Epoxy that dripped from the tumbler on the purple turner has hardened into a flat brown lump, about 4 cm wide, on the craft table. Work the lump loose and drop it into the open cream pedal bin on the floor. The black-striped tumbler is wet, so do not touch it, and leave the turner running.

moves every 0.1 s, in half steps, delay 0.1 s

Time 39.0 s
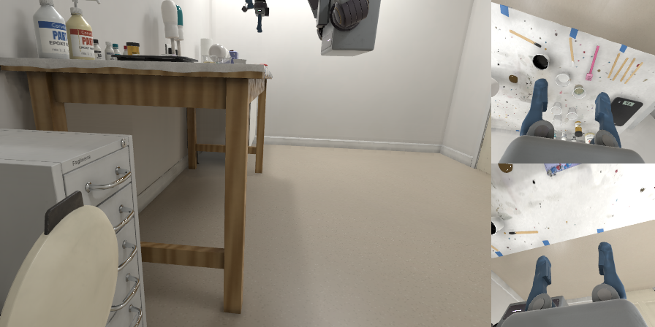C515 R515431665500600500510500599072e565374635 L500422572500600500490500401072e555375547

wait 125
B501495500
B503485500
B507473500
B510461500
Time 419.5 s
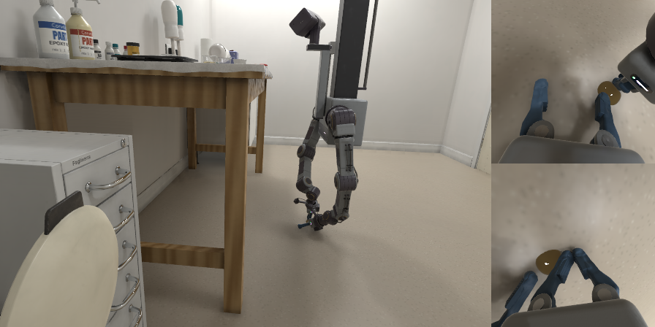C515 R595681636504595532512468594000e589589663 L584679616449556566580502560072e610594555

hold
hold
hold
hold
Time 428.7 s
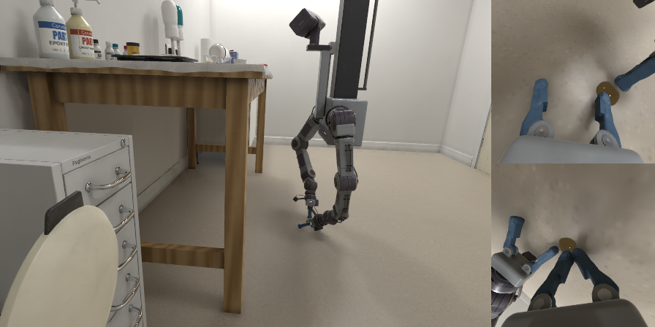C515 R595678632494585448511552584000e586585700 L584679616450556566580502560072e610594555

hold
hold
hold
hold
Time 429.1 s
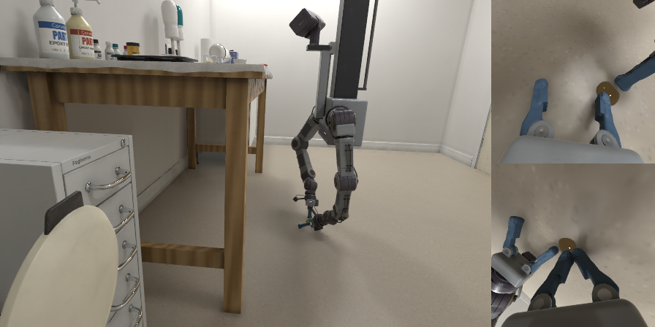C515 R595678632494585448511552584000e586585700 L584679616450556566580502560072e610594555

hold
hold
hold
hold
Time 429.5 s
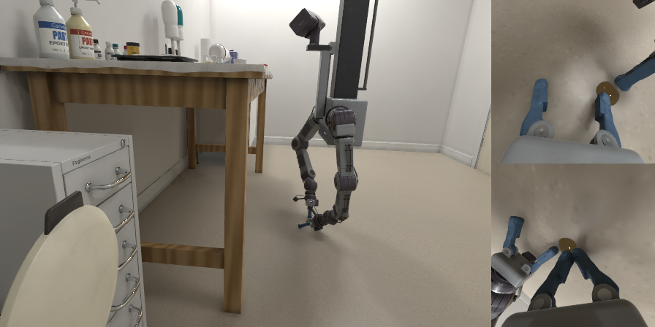C515 R595678632494585448511552584000e586585700 L584679616450556566580502560072e610594555

hold
hold
hold
hold
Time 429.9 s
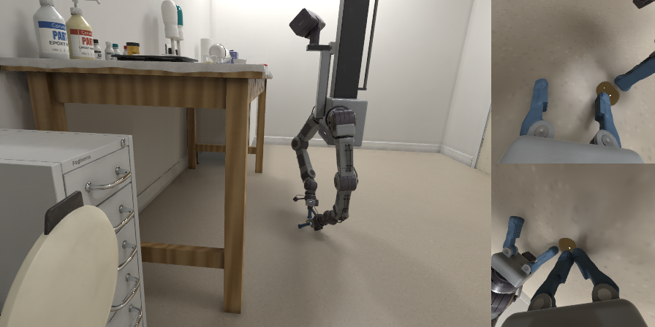C515 R595678632494585448511552584000e586585700 L584679616450556566580502560072e610594555

hold
hold
hold
hold
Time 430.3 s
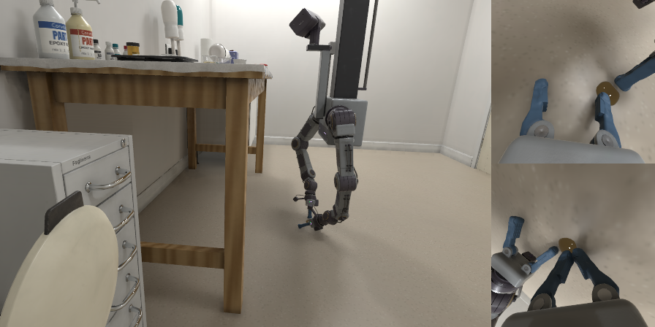C515 R595678632494585448511552584000e586585700 L584679616450556566580502560072e610594555

hold
hold
hold
hold
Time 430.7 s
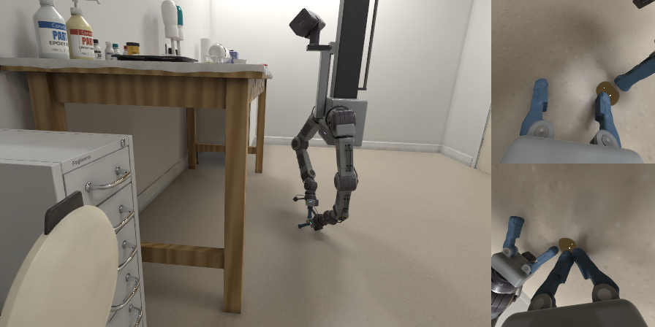C515 R595678632494585448511552584000e586585700 L584679616450556566580502560072e610594555

hold
hold
hold
hold
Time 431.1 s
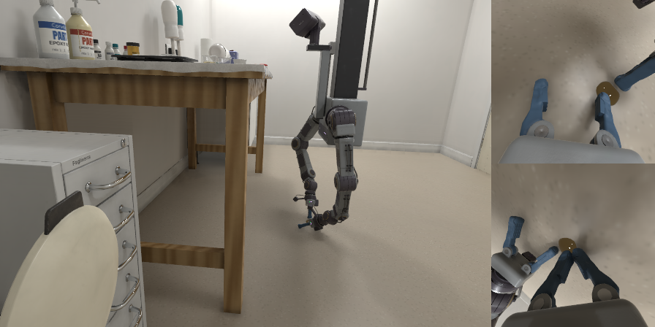C515 R595678632494585448511552584000e586585700 L584679616450556566580502560072e610594555

hold
hold
hold
hold
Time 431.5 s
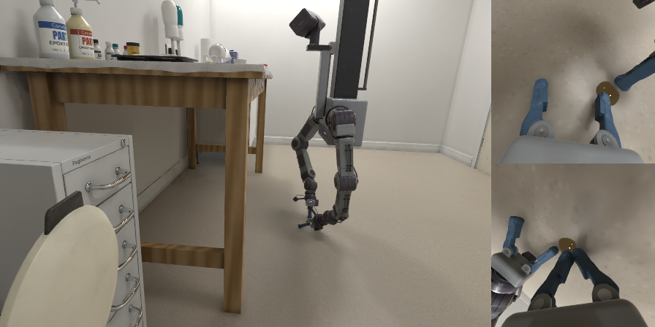C515 R595678632494585448511552584000e586585700 L584679616450556566580502560072e610594555

hold
hold
hold
hold
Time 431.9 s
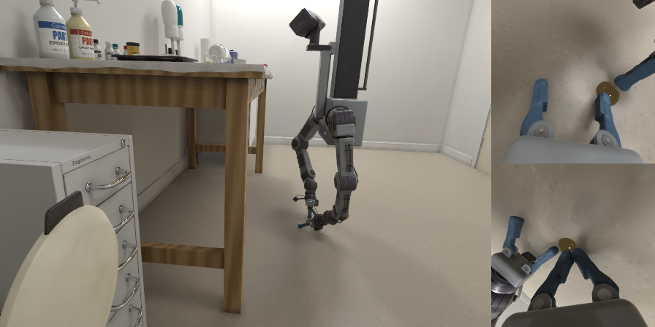C515 R595678632494585448511552584000e586585700 L584679616450556566580502560072e610594555

hold
hold
hold
hold
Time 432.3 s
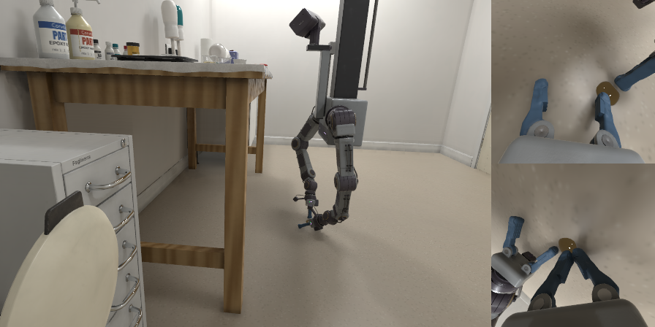C515 R595678632494585448511552584000e586585700 L584679616450556566580502560072e610594555

hold
hold
hold
hold
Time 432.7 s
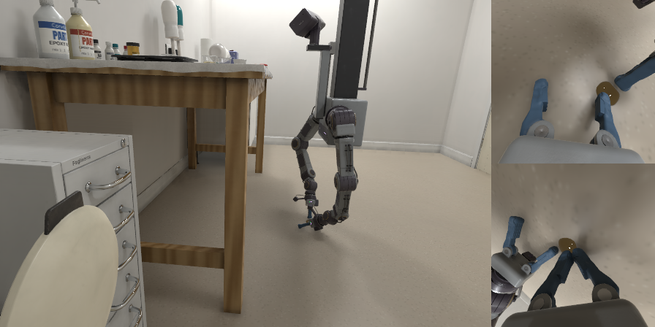C515 R595678632494585448511552584000e586585700 L584679616450556566580502560072e610594555

hold
hold
hold
hold
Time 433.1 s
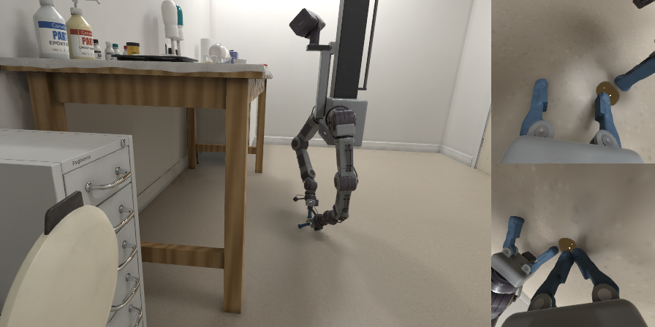C515 R595678632494585448511552584000e586585700 L584679616450556566580502560072e610594555

hold
hold
hold
hold
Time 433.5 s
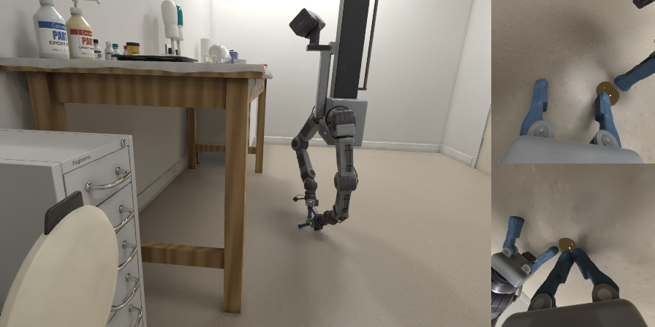C515 R595678632494585448511552584000e586585700 L584679616450556566580502560072e610594555

hold
hold
hold
hold
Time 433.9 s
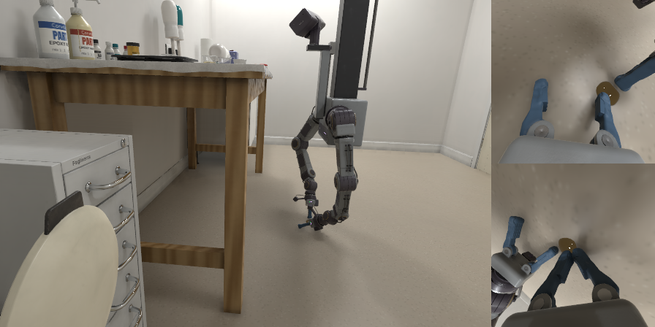C515 R595678632494585448511552584000e586585700 L584679616450556566580502560072e610594555

hold
hold
hold
hold
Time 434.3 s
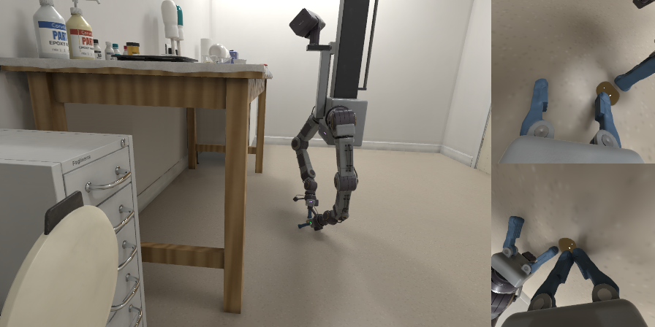C515 R595678632494585448511552584000e586585700 L584679616450556566580502560072e610594555

hold
hold
hold
hold
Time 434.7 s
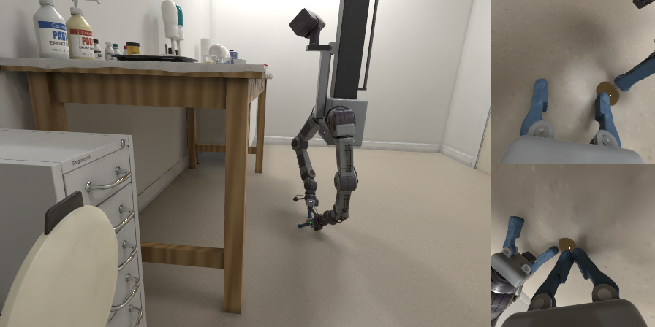C515 R595678632494585448511552584000e586585700 L584679616450556566580502560072e610594555

hold
R499500506509500500500
R502500510519500498500
R501500516530500496500
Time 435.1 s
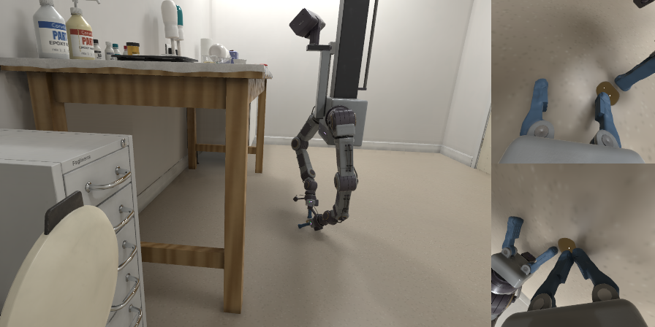C515 R595678633494586450511550586000e586585700 L584679616450556566580502560072e610594555

R502500519540500494500e487498485
R502502521546500495500
R501502518549500494500
R501504516549500494500
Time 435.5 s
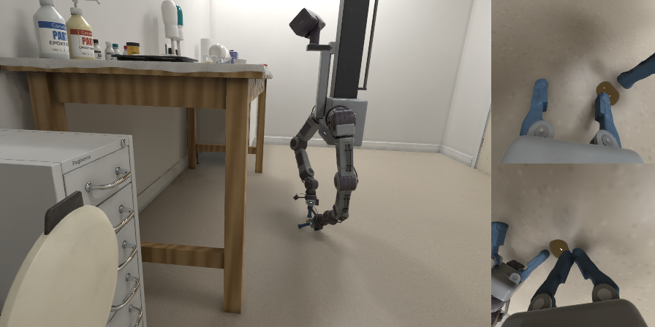C515 R596678636497596471512529595000e584585697 L584679616450556566580502560072e610594555

R500504515549500494500
R500506513551500495500
R499506511552500493500
R501504507552500493500
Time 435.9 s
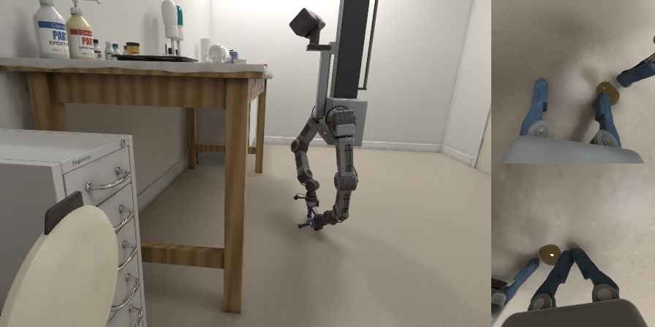C515 R596679638499600499512501599000e584587689 L584679616450556566580502560072e610594555

R502502505549500494500
R503500503542500495500
R503500503533500495500
R503500503521500497500
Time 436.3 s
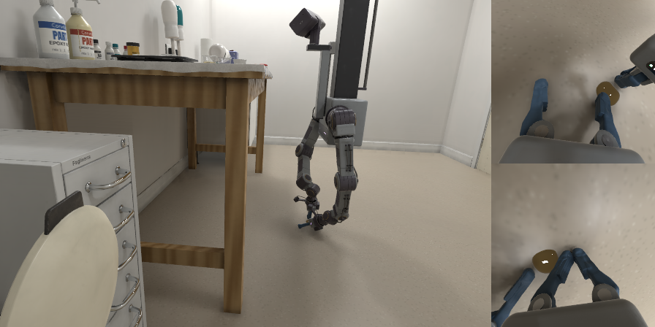C515 R596680638503597525512475596000e588590673 L584679616450556566580502560072e610594555

hold
hold
hold
hold
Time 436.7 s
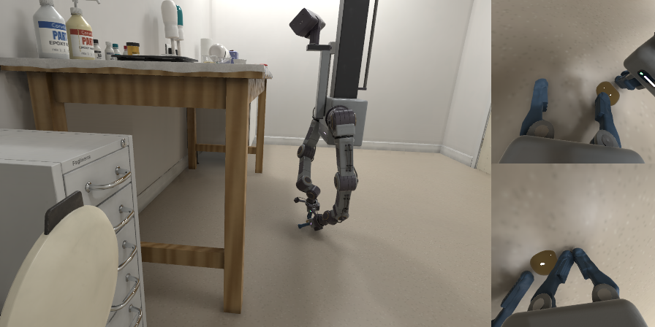C515 R596680638504595532512468594000e589591667 L584679616450556566580502560072e610594555

hold
hold
R499502502
R499504502
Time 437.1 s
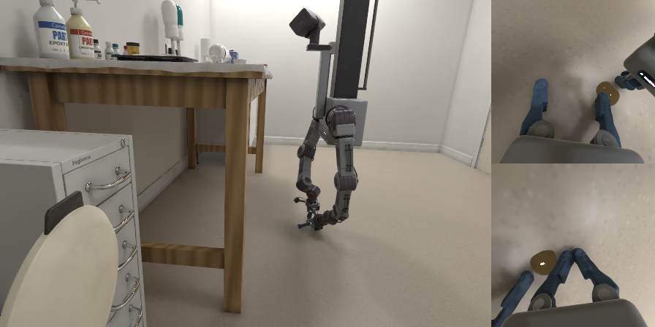C515 R596680638504595532512468594000e590591667 L584679616450556566580502560072e610594555

R499506502
R501506503
hold
hold
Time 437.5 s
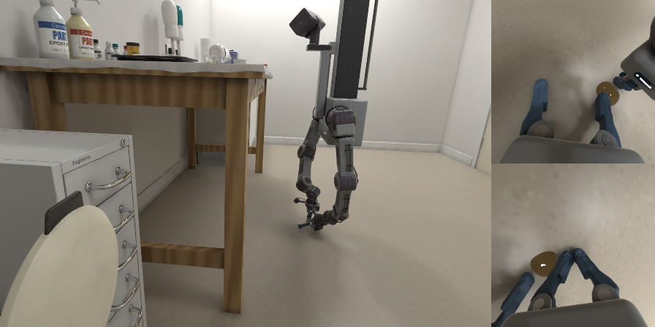C515 R596681638504595532512468594000e590590666 L584679616450556566580502560072e610594555

hold
hold
hold
hold
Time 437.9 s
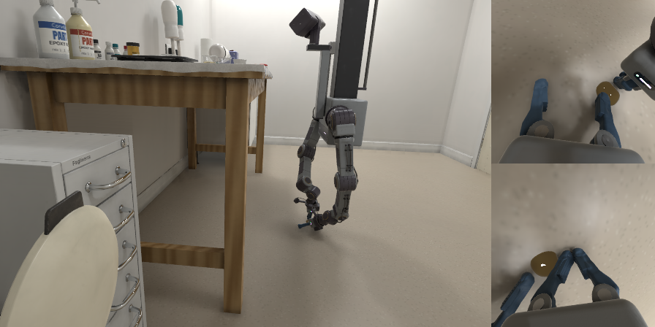C515 R596681638504595532512468594000e590590666 L584679616450556566580502560072e610594555

hold
hold
hold
hold
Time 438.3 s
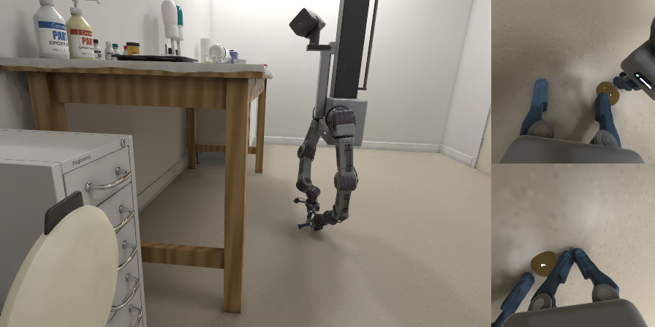C515 R596681638504595532512468594000e590590666 L584679616450556566580502560072e610594555

hold
hold
L499502502
L499500502
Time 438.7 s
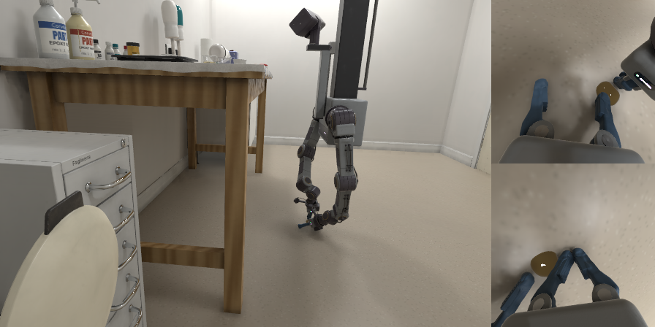C515 R596681638504595532512468594000e590590666 L584679616450556566580502560072e610594555

hold
L500498500
hold
hold
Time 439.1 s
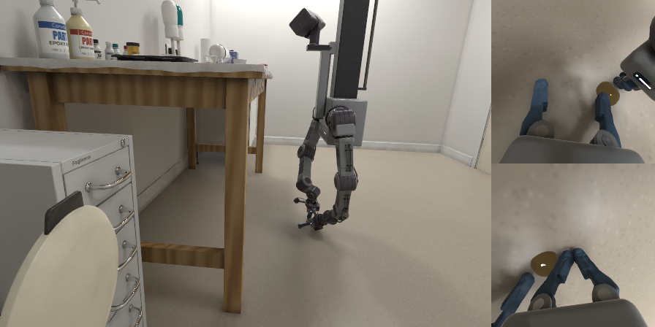C515 R596681638504595532512468594000e590591666 L584679616449556566580503560072e610594555

hold
hold
hold
L500500504
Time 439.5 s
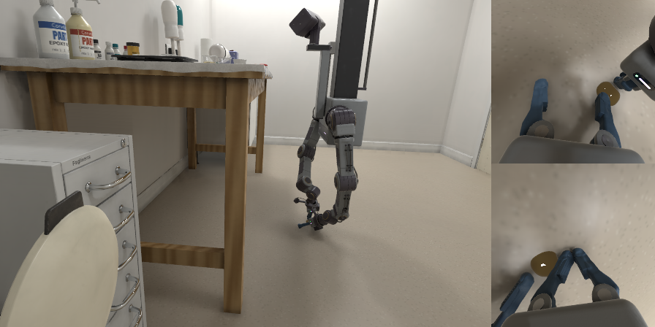C515 R596681638504595531512468594000e590591666 L584679616449556565580503560072e610594555

L501500507
L502500510
L501500512
L502500510
